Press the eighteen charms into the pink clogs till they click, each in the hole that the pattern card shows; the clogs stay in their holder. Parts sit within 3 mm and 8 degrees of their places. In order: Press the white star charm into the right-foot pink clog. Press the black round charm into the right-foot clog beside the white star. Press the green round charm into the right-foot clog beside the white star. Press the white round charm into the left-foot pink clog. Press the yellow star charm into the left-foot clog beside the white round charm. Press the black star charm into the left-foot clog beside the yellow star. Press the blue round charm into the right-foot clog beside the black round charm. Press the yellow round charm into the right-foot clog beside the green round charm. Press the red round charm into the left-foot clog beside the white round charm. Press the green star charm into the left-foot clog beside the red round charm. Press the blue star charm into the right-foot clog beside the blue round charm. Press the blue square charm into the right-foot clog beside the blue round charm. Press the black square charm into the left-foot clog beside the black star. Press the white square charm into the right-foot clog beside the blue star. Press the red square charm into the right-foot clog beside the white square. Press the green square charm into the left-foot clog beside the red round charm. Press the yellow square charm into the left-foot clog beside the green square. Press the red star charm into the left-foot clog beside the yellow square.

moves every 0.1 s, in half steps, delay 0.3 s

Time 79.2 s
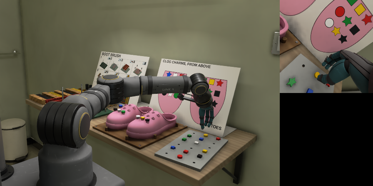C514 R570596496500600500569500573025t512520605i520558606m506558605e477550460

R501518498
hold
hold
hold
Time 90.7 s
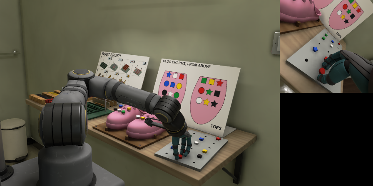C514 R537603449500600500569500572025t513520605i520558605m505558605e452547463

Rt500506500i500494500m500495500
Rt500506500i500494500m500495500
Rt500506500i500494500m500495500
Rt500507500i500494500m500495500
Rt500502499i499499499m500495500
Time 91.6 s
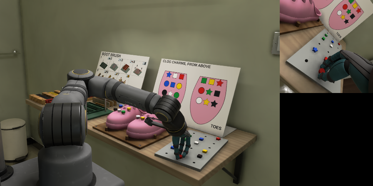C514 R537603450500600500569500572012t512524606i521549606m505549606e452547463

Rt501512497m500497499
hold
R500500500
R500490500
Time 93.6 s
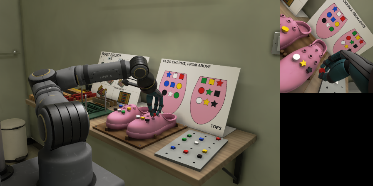C514 R515579491500600500569500572010t512526605i521549606m505549605e424547455

R488520525
R497520507t503511497
hold
hold
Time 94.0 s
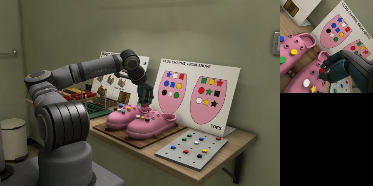C514 R507576506500600499569500572010t512526605i521549606m505549605e422548454

hold
hold
R505512498e501514503
R505524498e499518502
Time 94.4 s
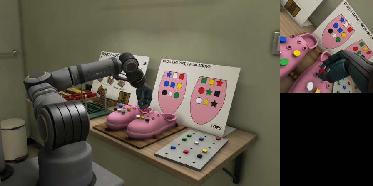C514 R506578507500600500569500572010t513526605i521549606m505549605e421549454

R505532498
R503528499
R503520499
R503514499
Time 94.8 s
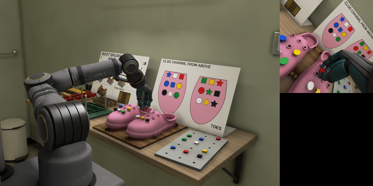C514 R506580507500600500569500572010t513526605i521549606m505549605e421550454

R503508499
hold
hold
Rt500508498i499495499m500497499
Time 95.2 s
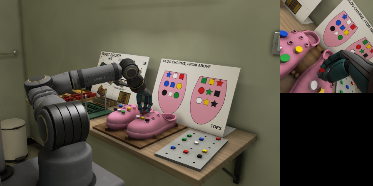C514 R506584507500600500569500572010t513526605i521549606m505548605e421552454

Rt500503500i500498500m500499500
Rt500499500i500501500m500501500
Rt500499500m500501500
Rt500498500i500502500m500502500
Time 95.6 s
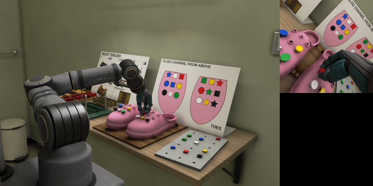C514 R506584507500600500569500572010t513526605i521549606m505549605e421552454

Rt500498500i500503500m500503500
Rt501496500i500505500m500505500
hold
Rt500500499
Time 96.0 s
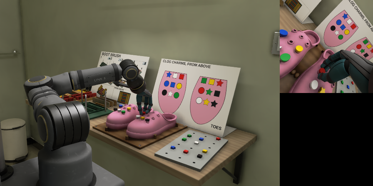C514 R506584507500600500569500572014t513523605i521551606m505550605e421552454

Rt499502499i499501499
R503498499
R503488499
R504480500501500498500t500501500
R512478509510500491500t500501500
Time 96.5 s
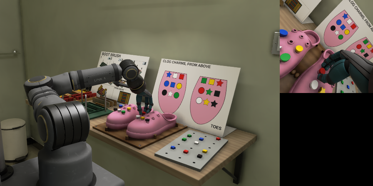C514 R506584507500600500569500572020t513522605i521555605m505555605e421552454

R519486516517500483500
R518498515517500483500
R512508509
R506512502
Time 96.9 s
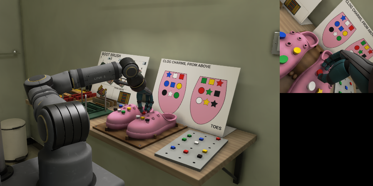C514 R507582508502600502569497572019t513523604i520555605m505555605e421551454

R503516499
R504520500
R504524501
hold
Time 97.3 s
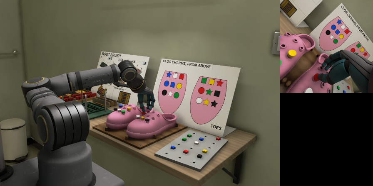C514 R509582510509599508569488572019t513523604i520555605m505555605e419553453

Rt499500501
hold
R504520501500500500500
Rt499499501
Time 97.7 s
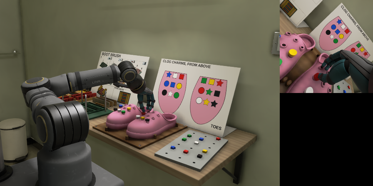C514 R509582509508599509569488572018t513524604i520555605m505555605e419553453

hold
R505516504t498495501i500503500m500503500e496512499
R506504502t498494501e498508499
R506494502e498504499
R504488501t498494501
R507474498t498494500
R512458496t500499500
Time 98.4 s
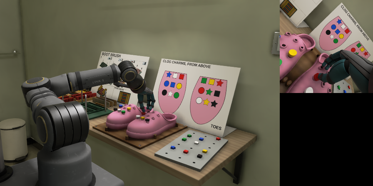C514 R509582510508599509569488572021t513524604i520557605m505557605e420553453

R537454487499496502500t501502499
R574466475496490505500e565466532
R608488465493484506500
R625514459492482505500
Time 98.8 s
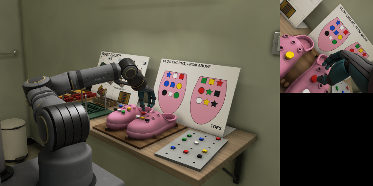C514 R510579510508599509569488572028t511518605i520558605m505558605e420552454

R628536457493482506500
R626552457493482506500e625490527
R621564459493484506500e625508521
R614578461494484504500e617522513
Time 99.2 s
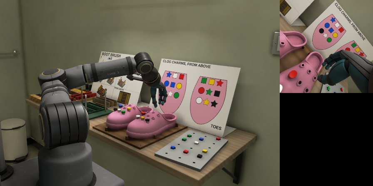C514 R524575505505600506564492577025t512520604i520558605m505558605e433546459

R597584467494486504500e603526506
R572586474497490503500e577530502
R547578484e551530501
R525566490500496500500e523528500
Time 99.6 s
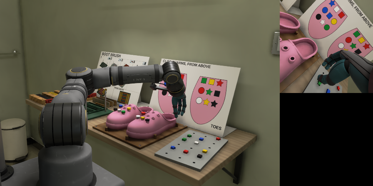C514 R544585498501600501556498583025t512521604i520558605m505558605e454546463

R510550495e508522501
R503536497
R501524498
hold
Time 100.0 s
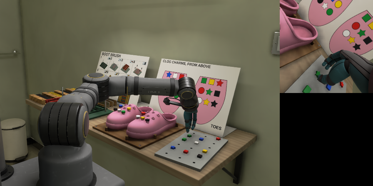C514 R553599495500600500552500585025t512521604i520558605m505558605e465550463

hold
hold
R500502500t500504500i500496500m500495500
hold
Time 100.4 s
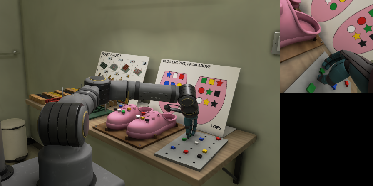C514 R554603494500600500551500586025t512521604i520558605m505558605e465552463

Rm500495500
Rt500504500i500496500m500495500
Rt500504500i500496500m500495500
Rt500505500i500496500m500495500
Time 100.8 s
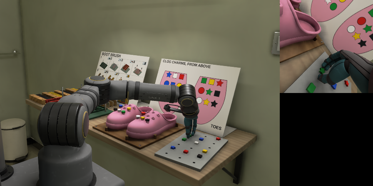C514 R554603494500600500551500586019t512522604i520555605m505554605e465552463

Rt500505500i500496500m500495500
Rt500506500i500496500m500495500
Rt501502499i500499500m500499499
Rt501506498i499499499m500498498
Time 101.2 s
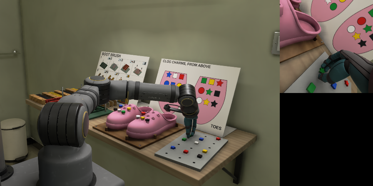C514 R553603494500600500551500586013t512524605i520551605m505549605e465552463

Rt501511497i499497499m500496498
Ri499497499m500496498
Rt501510498
Ri499496499
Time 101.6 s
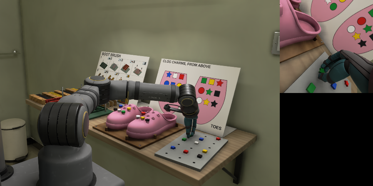C514 R554603494500600500551500586011t512525605i520550605m505547605e465552463

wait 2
R499498502
R499486502
R493472502500504500500
R482454502500506500500
